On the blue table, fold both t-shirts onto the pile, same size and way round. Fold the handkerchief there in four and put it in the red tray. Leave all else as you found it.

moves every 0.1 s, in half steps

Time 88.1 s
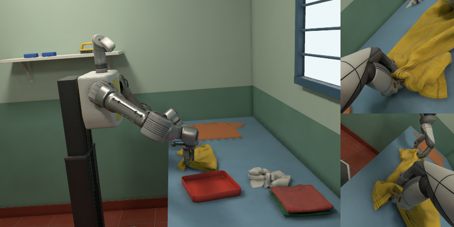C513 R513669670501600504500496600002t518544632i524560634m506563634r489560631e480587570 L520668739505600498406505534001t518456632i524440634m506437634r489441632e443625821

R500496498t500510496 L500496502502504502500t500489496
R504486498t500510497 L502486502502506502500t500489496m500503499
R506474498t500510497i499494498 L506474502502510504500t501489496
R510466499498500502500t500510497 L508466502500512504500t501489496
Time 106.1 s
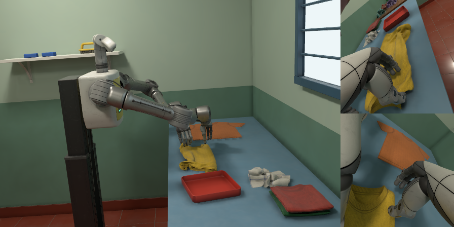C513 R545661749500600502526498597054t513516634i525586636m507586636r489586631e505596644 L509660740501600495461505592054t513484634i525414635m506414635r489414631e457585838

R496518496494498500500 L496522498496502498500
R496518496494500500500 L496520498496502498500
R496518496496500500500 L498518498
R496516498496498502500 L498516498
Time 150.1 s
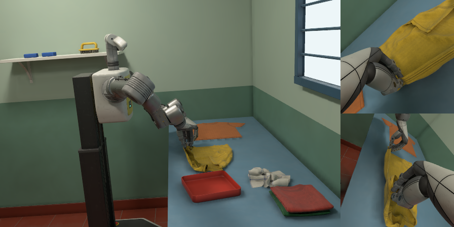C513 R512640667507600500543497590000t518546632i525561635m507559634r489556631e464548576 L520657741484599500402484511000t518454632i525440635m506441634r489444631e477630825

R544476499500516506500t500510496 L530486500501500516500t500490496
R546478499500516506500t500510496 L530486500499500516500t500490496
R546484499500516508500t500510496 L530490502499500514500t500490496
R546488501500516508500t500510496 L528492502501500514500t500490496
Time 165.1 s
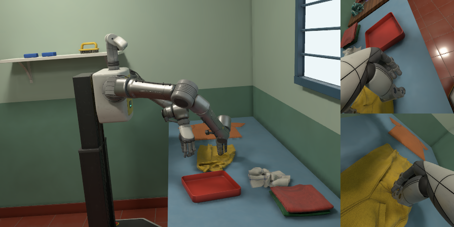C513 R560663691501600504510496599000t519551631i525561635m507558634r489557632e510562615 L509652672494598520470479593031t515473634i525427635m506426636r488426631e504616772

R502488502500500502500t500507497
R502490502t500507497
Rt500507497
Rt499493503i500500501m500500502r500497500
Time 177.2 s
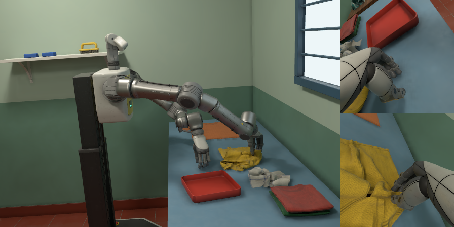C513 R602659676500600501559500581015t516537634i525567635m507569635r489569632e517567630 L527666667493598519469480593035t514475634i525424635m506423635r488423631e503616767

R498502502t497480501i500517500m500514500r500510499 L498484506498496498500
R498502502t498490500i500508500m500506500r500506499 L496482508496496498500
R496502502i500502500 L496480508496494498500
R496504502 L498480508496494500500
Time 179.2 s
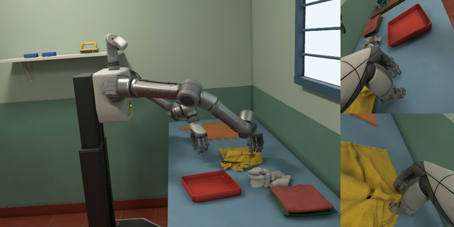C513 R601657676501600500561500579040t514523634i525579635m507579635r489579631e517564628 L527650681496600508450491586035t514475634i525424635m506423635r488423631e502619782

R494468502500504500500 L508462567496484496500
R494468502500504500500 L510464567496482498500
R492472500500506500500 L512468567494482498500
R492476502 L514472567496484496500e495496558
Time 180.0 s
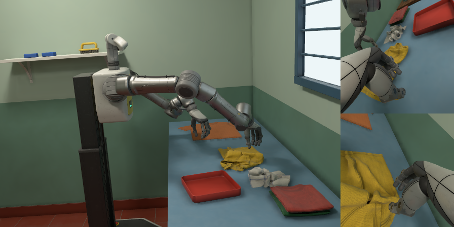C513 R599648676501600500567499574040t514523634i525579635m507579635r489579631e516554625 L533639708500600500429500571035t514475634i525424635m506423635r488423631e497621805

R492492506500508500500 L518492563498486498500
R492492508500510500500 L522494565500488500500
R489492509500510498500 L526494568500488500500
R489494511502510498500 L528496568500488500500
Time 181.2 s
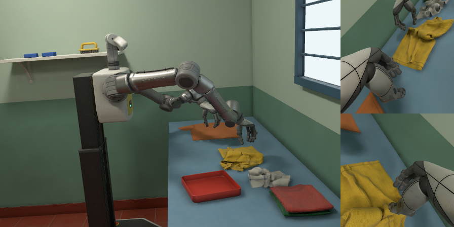C513 R593646687503600502582496557040t514523634i525579635m507579635r489579631e516544628 L556637750499600500412500548035t514475634i525424635m506423635r488423631e487614833

R484496533500510500500 L549496553500488498500
R484496533500510500500 L549498551500486498500
R482498533500510498500 L549496547500486500500e507482510
R482498535500510498500 L548496543500488500500
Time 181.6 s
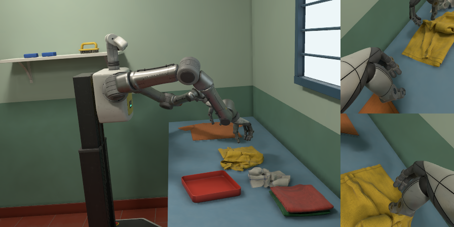C513 R590646694504600502586495551040t514523634i525579635m507579635r489579631e517539633 L566637761499600500408499540035t514475634i525424635m506423635r488423631e487611836

R480498533502512498500 L550498537500488498500
R480498537502514498500 L550498533500488498500
R477504543502518496500 L552500527500490498500
R475510551502522494500 L555502525500492498500
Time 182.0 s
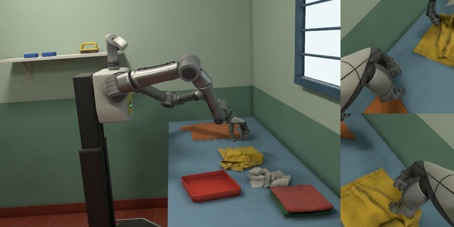C513 R586646703507600503591493540040t514523634i525579635m507579635r489579631e519537640 L578637768500600499405500533035t514475634i525424635m506423635r488423631e490609835

R471518556500524494500e515516547 L559504524502492500500
R466524560500524496500e516534539 L561504520502492500500
R466526558500522496500e516548535 L557504513500494498500
R471522552500520494500e513552525 L550504509500494498500
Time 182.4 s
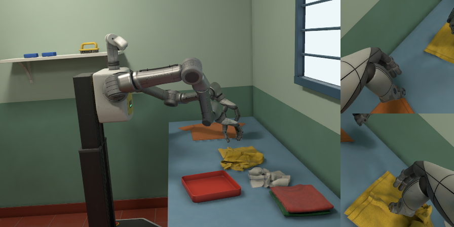C513 R580651715510599502596489524040t514523634i525579635m507579635r489579631e522541648 L591639772499600499404499528035t514475634i525424635m506423635r488423631e495606831

R476518541500516496500e509552515 L538502506
R484512527502510498500 L524502503500498498500
R491504513502504498500 L512500501
R496500506500502498500
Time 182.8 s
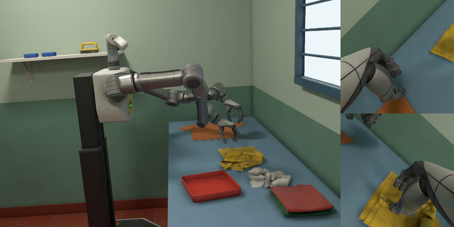C513 R577654720512599502598488518040t514523634i525579635m507579635r489579631e523549650 L596639773499600499404500526035t514475634i525424635m506423635r488423631e498605828

hold
hold
hold
hold
R498498496 L496496496
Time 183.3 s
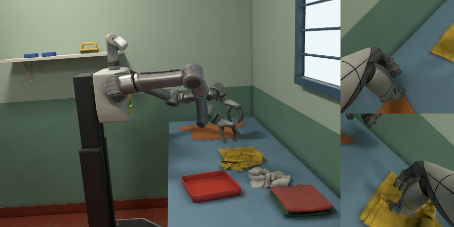C513 R577654720512599502598488517040t514523634i525579635m507579635r489579631e523549651 L596639773500600500404500526035t514475634i525424635m506423635r488423631e498605828

R498498494
L498496496
hold
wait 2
R496500500t500501500r500499500
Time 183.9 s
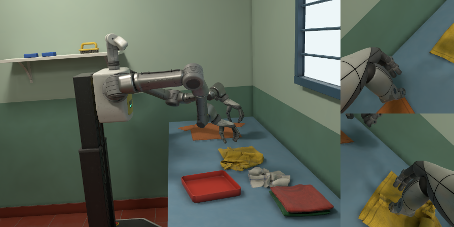C513 R577654720512599502598488517040t514523634i525579635m507579635r489579631e523549650 L596639773500600500404500526035t514475634i525424635m506423635r488423631e498605828

R496506500t500506499i500497499m500498499
R498510500t500501500i500499500m500499500
R500514500t500504500i500498500m500498500
R498518502500502500500t500497501i500501501m500500501
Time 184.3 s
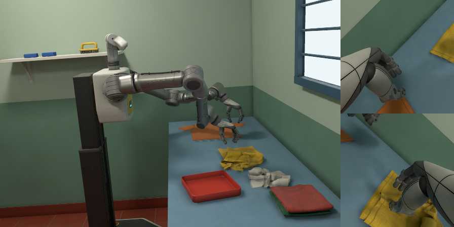C513 R577656720512599502598488517036t515526634i525577635m507577635r489578631e523551651 L596639773500600500404500526035t514475634i525424635m506423635r488423631e498605828

R498522502
R498522502500502498500m500501500
R498522502t500499500
R498522502502502498500e503524512
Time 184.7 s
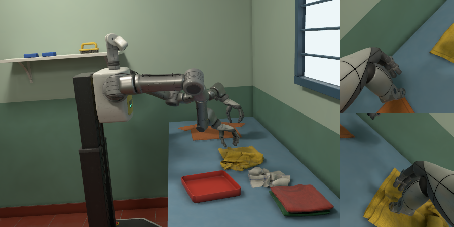C513 R577661721513599502598487516038t514524634i525578636m507578635r489578631e523556652 L596639773500600500404500526035t514475634i525424635m506423635r488423631e498605828

R498522502e503526512
R498520502500502498500e500530504
R498516502e498536496
R498510500500502500500e498528496
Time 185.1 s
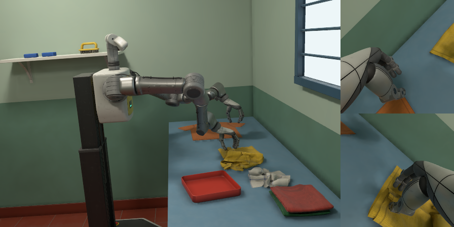C513 R578665722514599502598486515038t514524634i525578636m507578635r489578631e523561652 L596639773500600500404500526035t514475634i525424635m506423635r488423631e498605828

R498508498e498524496
Re498518496
Rt500502500i500497500m500498500r500498500
R496502498t500504500m500499500r500496500
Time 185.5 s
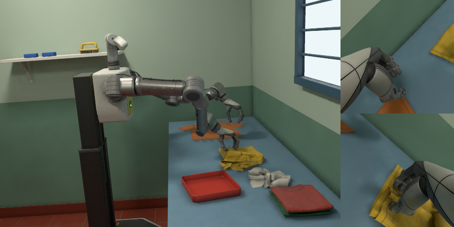C513 R577667721513599502598487514037t514524634i525578636m507578635r489578631e523564651 L596639773500600500404500526035t514475634i525424635m506423635r488423631e498605828

R494502500t501509498i499495499m500498499r500494500
R492500498t500503500i500497500m500498500r500498500
R492500498t500502500m500499500r500497500
R494500498t500506499i500496499m500498500r500497500
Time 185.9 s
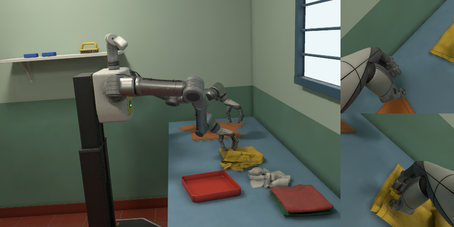C513 R576667721513599502598487514028t515530634i525573636m506575635r489573631e523564651 L596639773500600500404500526035t514475634i525424635m506423635r488423631e498605828

R492500498t501513497i499491498m500495499r500496500
R492500498t501514496i499490498r500497500
R492500500t500511497m500495499r500497500
R494498500t500507498i500495499m500496499r500497500
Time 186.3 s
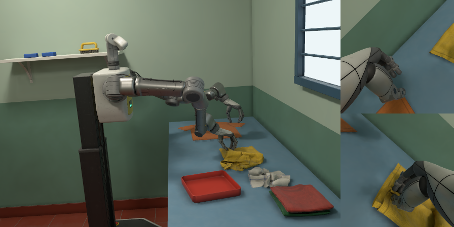C513 R575667721513599502598486514009t518543631i524564634m506571634r489569631e523565650 L596639773500600500404500526035t514475634i525424635m506423635r488423631e498605828

R492498498t499505499i500496499r500497500
R492498498t499504499i500496499m500497500r500497500
R492500498t499504499i499496499m500497500r500497500
R492502500t499504499
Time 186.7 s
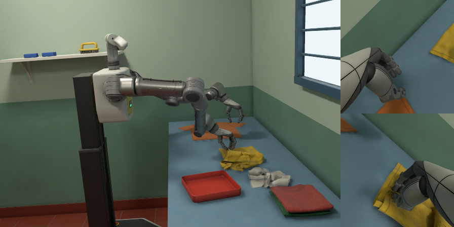C513 R574667721513599502598486514003t518546630i524562634m506567634r489565631e523565650 L596639773500600500404500526035t514475634i525424635m506423635r488423631e498605828

R492502500t499504499i499495499m500498500r500498500
R492502498t499505499m500498500r500498500
R492502498t499505499
Rt499506498i500494498m500498499r500498500
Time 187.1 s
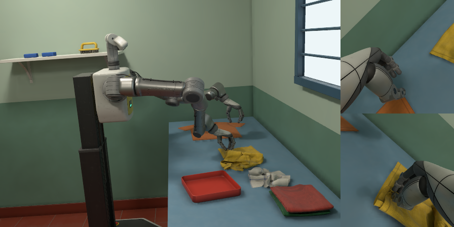C513 R573668721514599502598486514001t518546631i524562634m506565634r489563631e523565649 L596639773500600500404500526035t514475634i525424635m506423635r488423631e498605828

Rt500506498i500493498m500497500r500498500
R496500498t500506498
Rt500506498
Rt500507498i499492498r500499500
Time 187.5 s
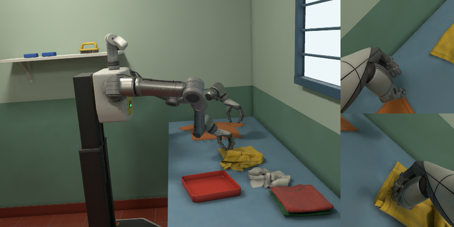C513 R573668721514599502598486514000t518547631i525562635m507563634r489560631e523565649 L596639773500600500404500526035t514475634i525424635m506423635r488423631e498605828

Rt500507498m500498499
Rt500507497r500498500
Rt500508497i498491497m500497499
Rt500508497
Rt500508497
Rt500508497
R498498500t500508497r500499500e502496508
R496494500t500508497
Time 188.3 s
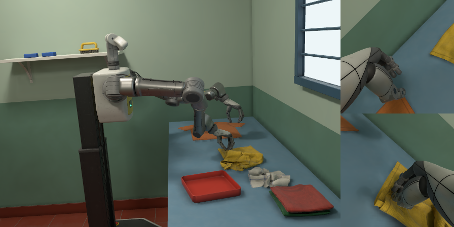C513 R573668721513599502598486514000t518547632i524562635m507561633r489559631e523565650 L596639773500600500404500526035t514475634i525424635m506423635r488423631e498605828

R496490500t500508497i499491497
R496486498t500508497m500499500
R494482500t500508497
R492478500t500509497
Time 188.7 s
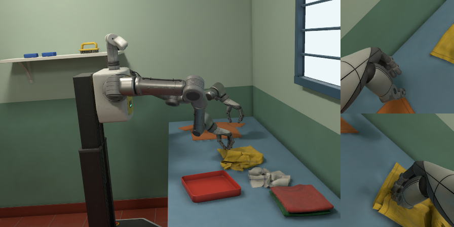C513 R572665721513599502598486514000t518547632i525561635m507560634r489558631e523562649 L596639773500600500404500526035t514475634i525424635m506423635r488423631e498605828

R492480500t500509497m500499500
R494482500t500509497
R496486500t500509497i498490497m500498500r500499500
R498488498t500509497
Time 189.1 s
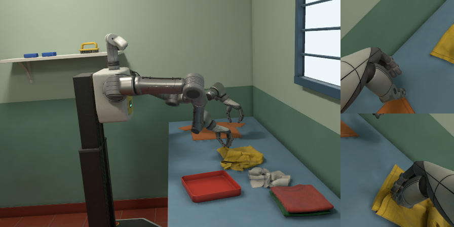C513 R571662721513599502598486514000t518547632i525562635m507560634r489558631e523560649 L596639773500600500404500526035t514475634i525424635m506423635r488423631e498605828

Rt500509496
Rt500510496i499489496m500498499r499498500
Rt500511496
Rt500511496
Rt500510496
Rt500510496
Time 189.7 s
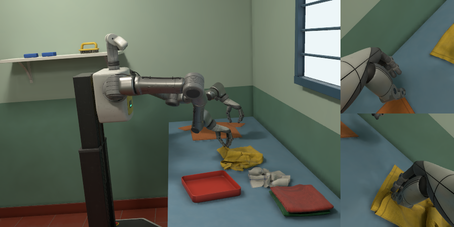C513 R571661721513599502598486514000t518547632i526561636m507559634r488555631e523559648 L596639773500600500404500526035t514475634i525424635m506423635r488423631e498605828

R494496500t500510496 L498498494500498500500
R492494500t500510496 L501500488
R488488499500502500500t500510496 L505504480502496500500
R484486499500502502500t500510496e502484506 L510508473502494498500
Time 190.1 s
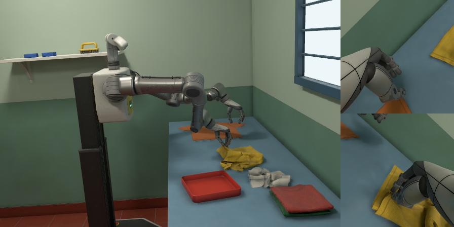C513 R569660721513599502598487513000t518547632i526561636m507559634r488555631e523559648 L597640770500600500403500524035t514475634i525424635m506423635r488423631e499605826

R482484501500502504500t500510496 L512510465500494498500
R478482501500502504500t500510496 L512510461500494500500
R478482501500502504500t500510496 L512512459500494500500
R476484501500502504500t500510496 L512512459500492498500
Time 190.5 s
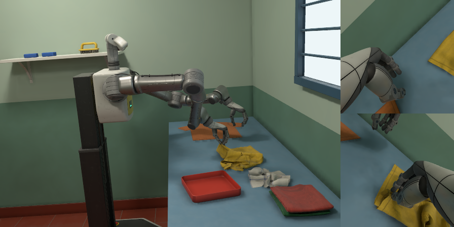C513 R565657721510599502599490512000t518547632i526561636m507559634r488555631e523555648 L600643762500600500402500520035t514475634i525424635m506423635r488423631e502606818

R476486501500502504500t500510496 L510514459500492498500
R478490501500502504500t500510496 L508514458502492500500
R478494503500502504500t500510496 L508516458502492500500
R476496501498502504500t500510496e501492510 L508516458500494498500
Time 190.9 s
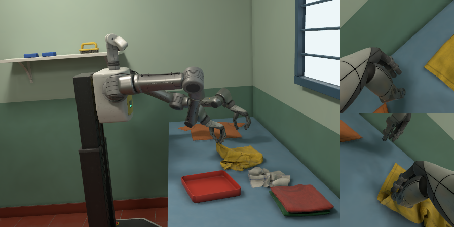C513 R561655722508600501599492510000t518547632i526561636m507559634r488555631e523553648 L603647754500600501401499514035t514475634i525424635m506423635r488423631e505608809

R476498501498502504500t500510496e501494510 L506516460500494498500
R476498503500502504500t500510496e502496508 L506516460500494498500
R476500503t500510496 L506516458500492498500
R476502501500502504500t500510496 L506516458500492498500
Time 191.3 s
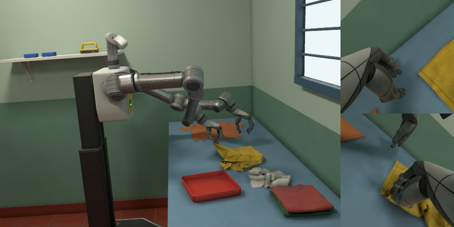C513 R556655722505600501599495509000t518547632i526561636m507559634r488555631e523551649 L605651745500600501400500509035t514475634i525424635m506423635r488423631e507608800

R474504500t500510496 L504520458500494500500
R476502503500502504500t500510496 L504518460500494498500
R476504503t500510496 L502520462500494498500
R476506503500502504500t500510496 L502518462500494498500e509504454
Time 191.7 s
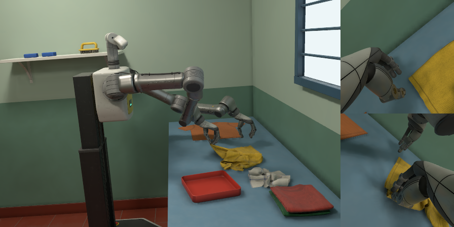C513 R551657722503600501600497508000t518547632i526561636m507559634r488555631e523552650 L607655737500600501400500504035t514475634i525424635m506423635r488423631e508609790

R478508503t500510496 L504516462500494498500e509500456
R480508503500500502500t500510496 L502516466500494498500
R482506503500500502500t500510496e501502510 L500512474500496500500
R486504501t500510496e502500508 L497508482500496500500
